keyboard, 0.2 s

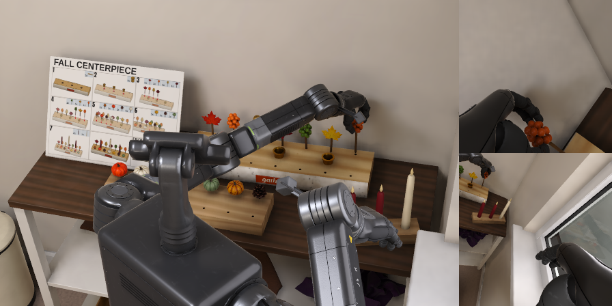R 163 987 907, 0 100 0, 72 0 69, 96, tips 15 -12 123, 21 106 124, 4 106 125, -13 107 122, -28 104 102. L 273 1277 1659, 19 96 22, -62 29 -73, 30, tips 15 -23 124, 24 -68 125, 6 -69 125, -10 -43 56, -22 -42 51. Base. Camera 1446, -4 63 77, 100 6 0

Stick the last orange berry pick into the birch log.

L> a1 f4 x15
